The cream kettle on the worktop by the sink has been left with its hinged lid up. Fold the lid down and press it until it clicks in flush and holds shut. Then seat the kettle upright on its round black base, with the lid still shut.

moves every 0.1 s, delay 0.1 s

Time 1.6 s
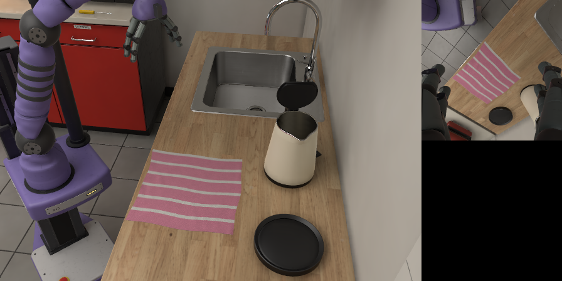C540 R459627504500600500579500561126t518426647i518574647m482574647r482426647e389608493

hold
R503501498499499500500
R507502494498496499500
R515504487497492498500
R522506481496489496500
R527508478495486495500
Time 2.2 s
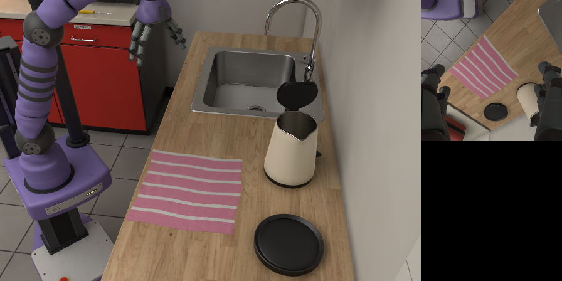C540 R464629500503600497574500567126t518426647i518574647m482574647r482426647e392609493

R528508476495485494500
R529507476495485494500
R528507476495486494500
R529508479496486493500
R529508481496485493500
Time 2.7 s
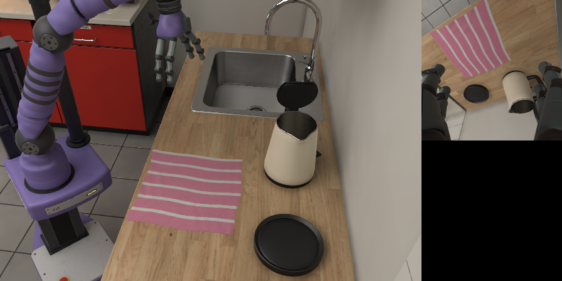C540 R481633487516598491552500585126t518426647i518574647m482574647r482426647e398611490

R530508482496485493500
R531508485497485493500
R531508487497485493500
R532508489497486492500
R532508491498486492500
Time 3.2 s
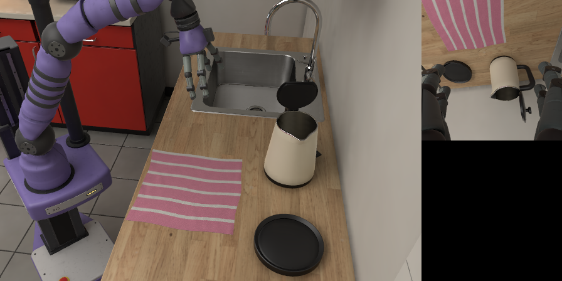C540 R499638479531595492525500597126t518426647i518574647m482574647r482426647e404614486

R532507491499486492500
R527506493499488494500
R518504495500492496500
R509502498500496497500
hold
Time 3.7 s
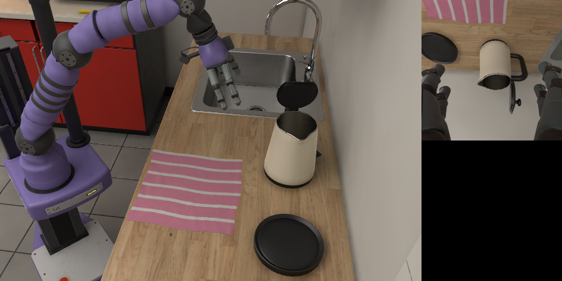C540 R513641476542591498504500600126t518426647i518574647m482574647r482426647e411618482

R500499500
hold
hold
R504500502500500498500t500506500i500494500m500494500r500506500
R512501503500499495500t500512500i500489500m500489500r500511500
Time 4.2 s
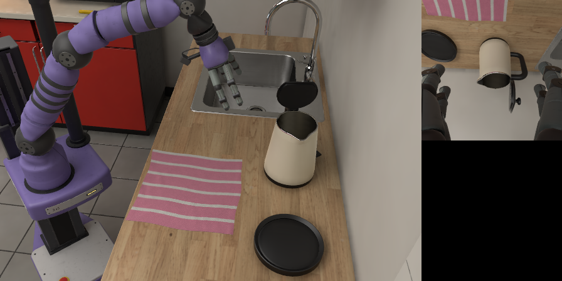C540 R514641476543590498504500600126t518426647i518574647m482574647r482426647e411618482

R524502506500499490500t500511500i500489500m500489500r500511500
R536503508499500485500t500509499i500489499m500489499r500511499
R543502509499500483500t500506500i500489500m500489500r500511500
R545503508499500482500t500505500i500489500m500489500r500511500
R547504505499500481500t500506500i500495500m500495500r500505500
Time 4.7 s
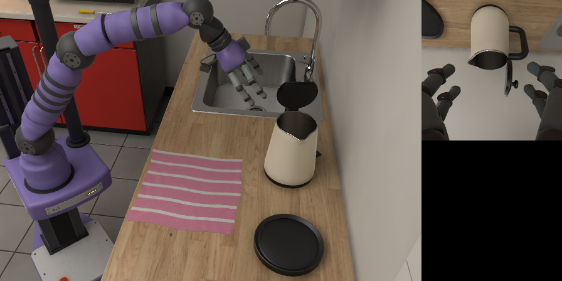C540 R532642480563577498503500600098t518442647i518556647m482556647r482444647e413619483

R548504502499500481500t500507500i500496500m500496500r500504500
R542504496499500484500t500508500i500496500m500496500r500504500
R530504490500500488500t500500501i500492500m500492500r500508500
R517504481500500492500t500511500i500476498m500476498r500524498
R507506473t500501500i500499500m500499500r500501500
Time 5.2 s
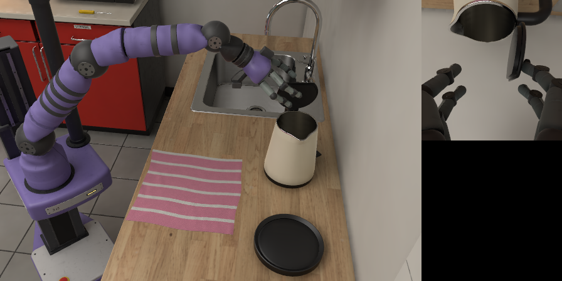C540 R554644478582557498503500600082t518449647i518547647m482547647r482453647e421625483

R501512470t500508500i500493500m500493500r500507500
R499518469t500497499i500512500m500512500r500488500
R499524473
R500528479m500508500r500492500e499501490
R500526486t500499500i500503500e500501494
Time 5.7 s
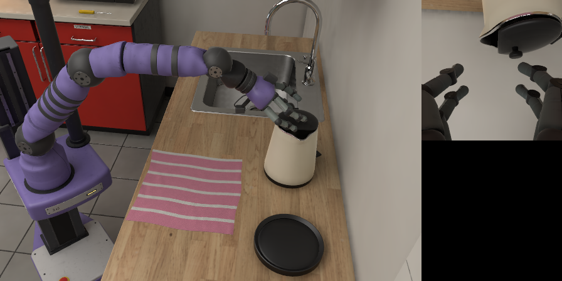C540 R555654462583556498503500600078t518453646i518546646m482546646r482454646e421626474

R500521492
R499515496
R499512499
R499511500
R500515500
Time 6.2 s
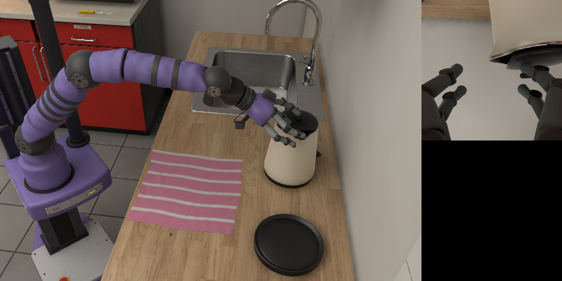C540 R555662459584555498503499600079t518452646i518548646m482548647r482452647e421626472

R500516500499499502500
R501513500i500501501
hold
hold
R501511501i500501501
R501505501t500494500i500508501m500506500r500494500
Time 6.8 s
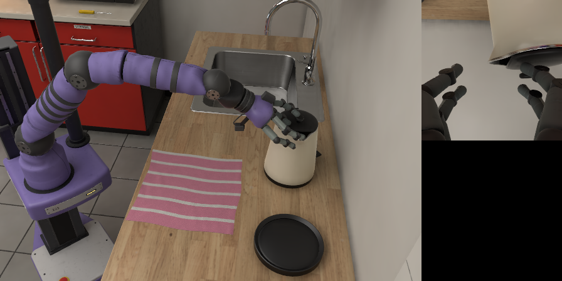C540 R555663459584554499503497600079t518452646i518547646m482548647r482452647e420626471

R500498501t500488500i500515501m500511500r500489500
R497493503497500501500t500483500i500524499m500516500r500484500
R492490506498500498500t500484500i500529496m500518499r500482499
R481496510499500495500t500488501i500518498m500516500r500484500
R471506513499500493500t500493501i500506500
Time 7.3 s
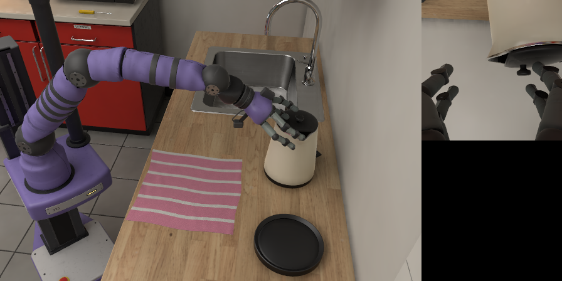C540 R554661460584554498502499600118t518435647i518569646m482564647r482437647e418625472

R467515519499500491500t500493500i500497502
R470523521499500489500t500496499m500501500r500499500
R480533520499500489500t500498499
R491540519500500488500
R499542519500499488500e517513486
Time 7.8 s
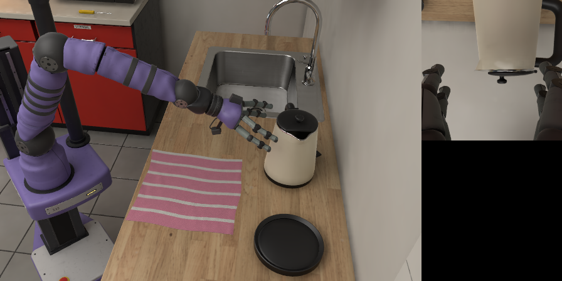C540 R539670469592538497503500600126t518425647i518574646m482574647r482426647e404615473

R502539517499500489500e524517487
R503529512499500492500e522515492
R502519509500500495500
R500509503500500497500
hold
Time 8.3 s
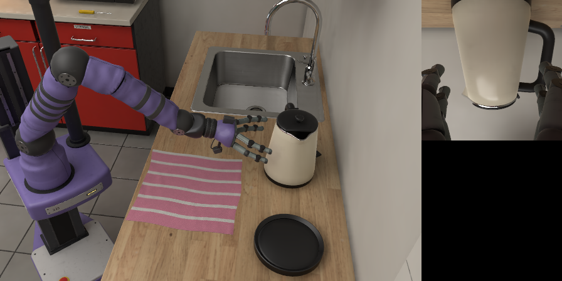C540 R539688477598522498503500600126t518426647i518574647m482574647r482426647e414622468

hold
hold
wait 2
Rt500496498i500504498m500505498r500495498
Rt500486492i500514493m500514493r500486493
Rt500478485i500523486m500523486r500477486
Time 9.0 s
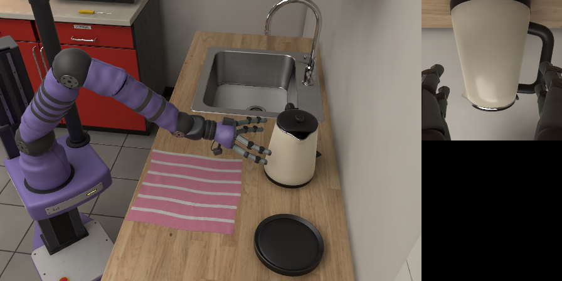C540 R539689478598521498502500600126t518424646i518576646m482576646r482424646e414623468

Rt500478483i500524484m500523484r500477484
hold
Rr500491493
hold
hold
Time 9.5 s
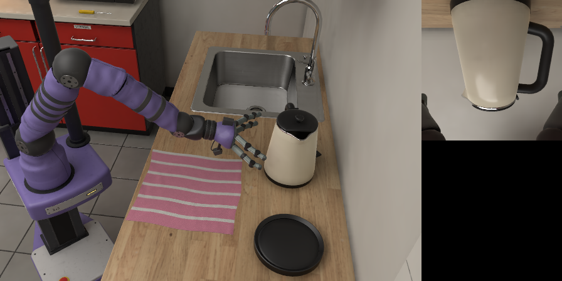C540 R539689478598521498502500600126t518399628i518601629m482601629r482398629e414623468

R509501500t500503502i500497502m500497502r500503502
R521502499t500508507i500491506m500494504r500510506
R532503499t500505504i500489506r500511506
R537503498t500506505i500494503m500492504r500511506
R533503498t500506505i500496502m500490507r500504502
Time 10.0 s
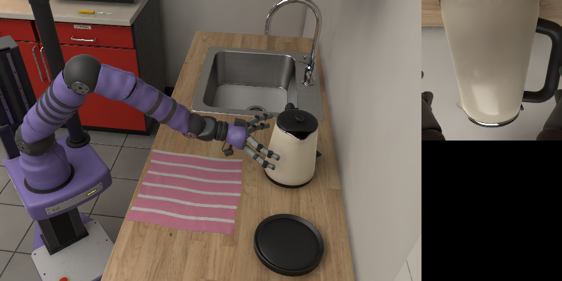C540 R550690477598521498502500600126t518405632i518593635m482596633r482407635e420627467

R526501499t500505504i500495503m500495502r500505503
R519499500t500505504i500495504m500496503
R515500499i500494503m500494503r500505503
R508500500t500511505i500483508m500481509r500517508
Rt500502501i500498501m500498501r500501500
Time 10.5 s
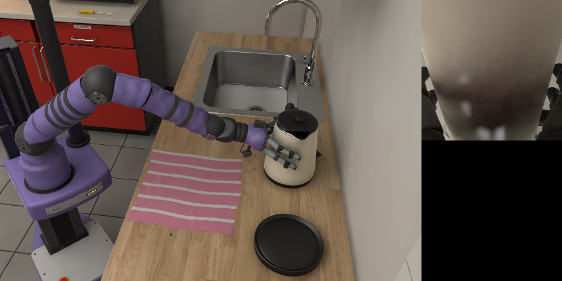C540 R562691477598521498502500600126t518412638i518586639m482586638r482414639e429635469

Rt500509504i500488506m500489505r500511505
Rt500497499i500505498m500505498r500495498
Rt500503503i500499502m500498503r500502503
Rt500507505i500496504m500494504r500505504
Rt500511506i500492505
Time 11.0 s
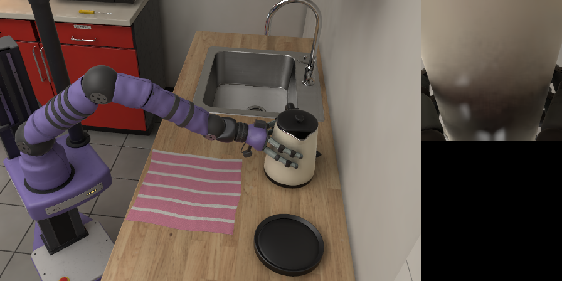C540 R562690477598521498502500600126t518418642i518581642m482580643r482420642e429636469

Rt500511504i500489503m500489503r500510503
Rt500497499i500499500r500497499
Rt500502500i500491503m500491503r500511503
Rt500516505i500471508m500473506r500530507
Rt500532507i500452507m500455505r500552506
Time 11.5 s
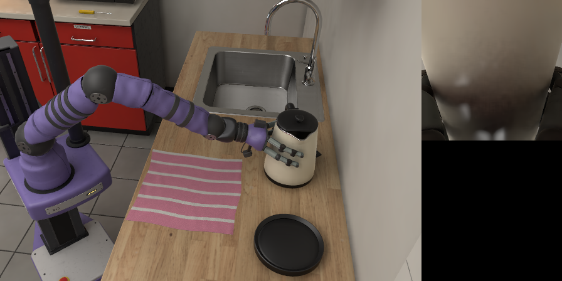C540 R562690477598521498502500600126t518424645i518574646m482570647r482427646e429636469

Rt500534506i500446504m500448502r500555503
R501499500i500446504
R501494500
R501487500
R500477498r500552502
R498468495
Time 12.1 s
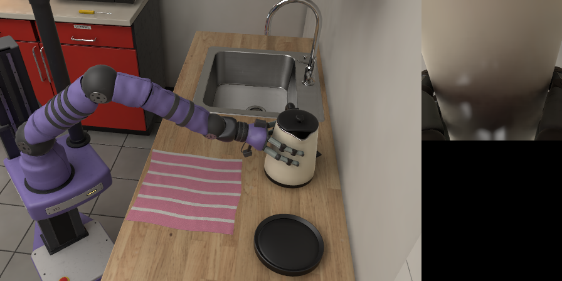C540 R562690477598522498502500600126t519427646i518573646m482568647r482431647e429635469

R497469493
R497479493
R498488495
hold
hold
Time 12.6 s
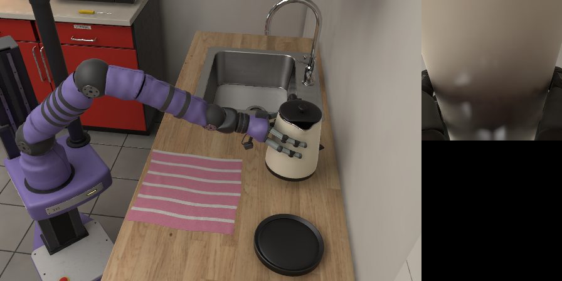C540 R562679474598521498502501600126t519427646i518573646m482568647r482431647e425631469

hold
R498496501
R498496501501500500500
R498496497
R497495491501501499500
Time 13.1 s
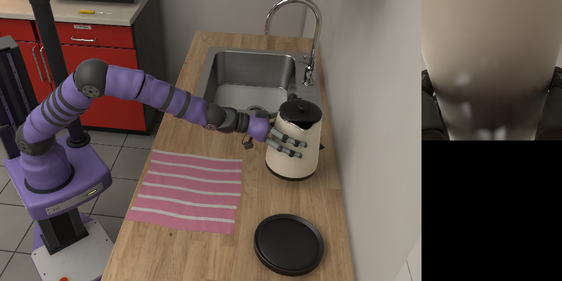C540 R562679474598521498502501600126t519427646i518573646m482568647r482431647e425631469

R495495481501503499500
R493493471501504500500
R491492462501505500500e492499484
R490492457501505500500
R490494456501505500500
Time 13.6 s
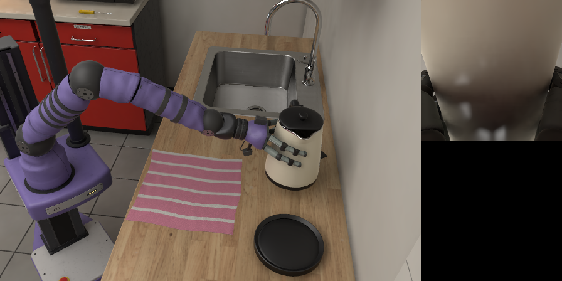C540 R560678461598521492508500600126t519427646i518573646m482568647r482431647e423630464

R491493456500506500500
R491495456500506500500
R490497457501505499500
R490498455501504499500t499533506i500445504r500551503
R490497456501504500500
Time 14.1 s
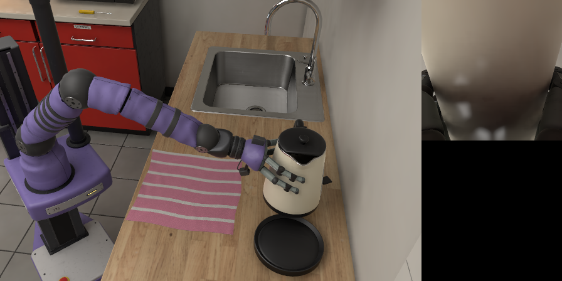C540 R556677436596521482518500598126t519427646i518573646m482568647r482431647e419631456

R490498457501504500500
R490500458501504499500
R492500463500504499500
R494501474
R496504486501501500500
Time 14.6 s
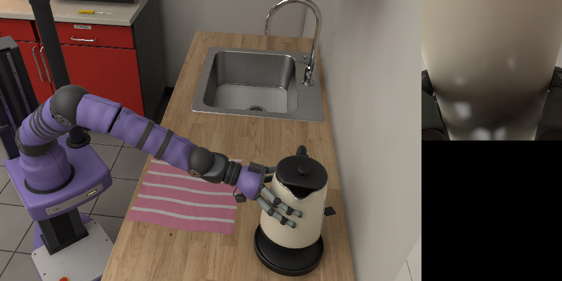C540 R552679411595521475526500597126t518426646i518573646m482568647r482431647e417636445

R497510493501501500500
R498512499e502507492
R498509501e501506493
R498506500e501504496
R499504501e502503498
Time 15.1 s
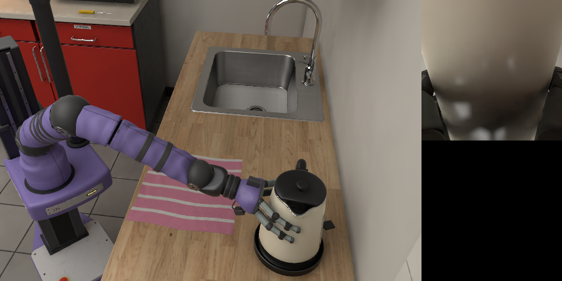C540 R551685407594521474527500596126t518427646i518573646m482568647r482431647e417639440

R499502502
hold
hold
R498503501500500500500t500517504i500472506m500475504r500525505
Rt501500500i500500501m500500501r500500501
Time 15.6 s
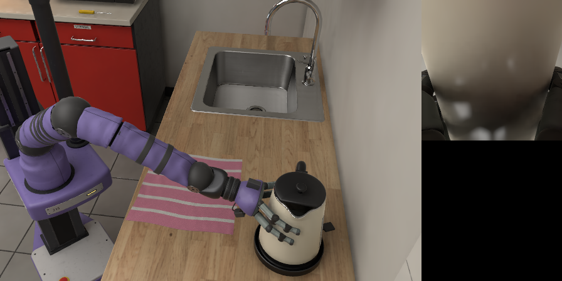C540 R551686407594521474527500596126t518427646i518573646m482568647r482431647e417640440

R498502501t500499500i500501500m500501500r500499500
R498501501t500499500i500501500m500501500r500499500
R498500501t500499501i500501500m500500501r500500501
Rt500498500i500501499m500501501r500499501
R499499500t500493497i500507496m500509497r500492497
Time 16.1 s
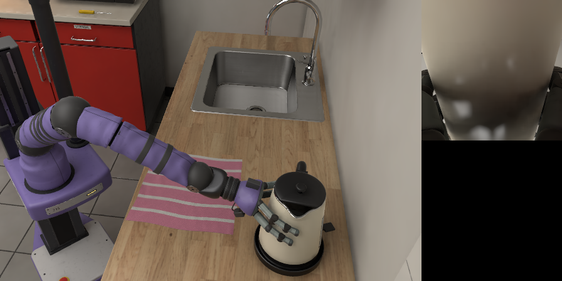C540 R551686407594520474527500596126t519423645i518577645m482572646r482426646e417640440

R499499501t500487491i500513490m500516491r500486491
R495499502t500485488i500516489m500522484r500480485
R489500503t500491492i500510492m500514489r500487490
R480499505i500505497m500506495r500494495
R472500508
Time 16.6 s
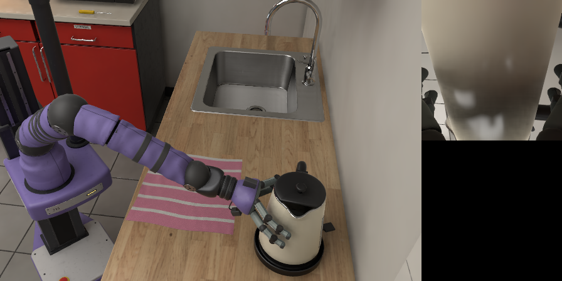C540 R548686408594520474527500596126t519408634i518591635m482592635r482408635e415638440

R467498510t500500501
R464495511
R461492512t500501501
R460490512e468477509
R464489511
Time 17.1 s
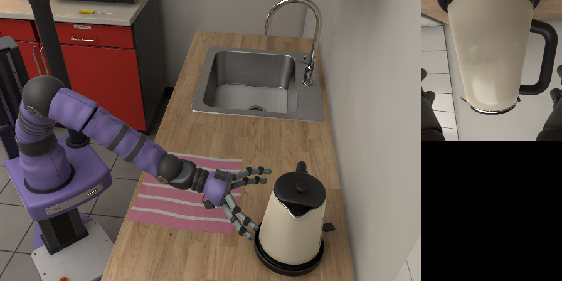C540 R530684413594520474527500596126t519408635i518592635m482592634r482408635e402626443

R469491509
R479494507
R488496504
R495499501
R498499500
